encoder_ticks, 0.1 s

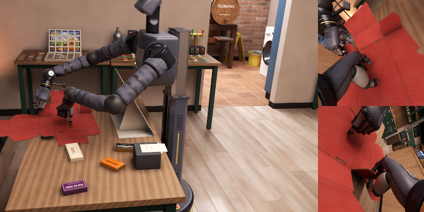R joints 58 40 -70 69 100 -45 -79, 644 -194 36, 35 0 -94, 12 99 5, 0, tips 18 35 105, 20 50 104, 6 45 71, -10 40 63, -21 39 56. L joints 53 19 -74 84 67 -53 -20, 504 -55 17, 0 0 -100, -24 97 0, 34, tips 15 -14 124, 15 -81 125, 6 -44 74, -10 -40 66, -21 -39 59. Torso joints 681. Base. Camera 678 1772 790, -34 -87 -35, -94 34 5
2702,2498,1250,2829,3185,1534,1155,0,18,35,105,20,50,104,6,45,71,-10,40,63,-21,39,56,2651,2260,1202,2999,2809,1448,1824,34,15,-14,124,15,-81,125,6,-44,74,-10,-40,66,-21,-39,59,681,0,0,2048

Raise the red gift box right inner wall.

2701,2495,1249,2825,3184,1536,1154,0,18,47,100,21,43,102,6,45,68,-10,40,60,-21,40,54,2655,2261,1204,3005,2810,1441,1828,38,15,-7,124,16,-83,125,6,-44,74,-10,-40,66,-21,-39,59,681,0,0,2048
